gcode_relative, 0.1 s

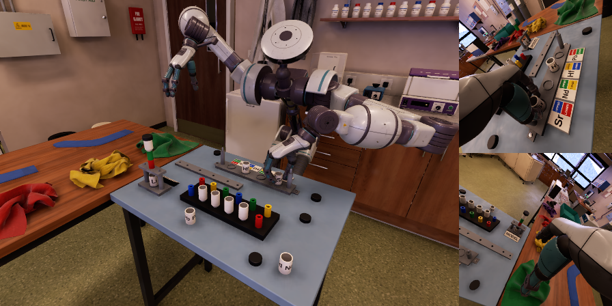R 658 -218 1151, 0 0 -100, 100 0 0, 119, tips 21 -14 152, 30 130 154, 6 130 155. L 648 239 895, 1 0 -100, -71 70 -1, 26, tips 22 -35 153, 33 -82 154, 9 -79 155. Camera 1387 544 1374, -73 -52 -45, -59 81 1

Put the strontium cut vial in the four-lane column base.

T2 G91 G1 X0.0 Y0.0 Z0.5 A0.0 B0.0 C0.0 S41.3
T2 M100 (thumb) -0.1 3.5 0.0
T2 M100 (index) 0.0 -4.1 0.0
T2 M100 (middle) 0.0 -4.2 0.0
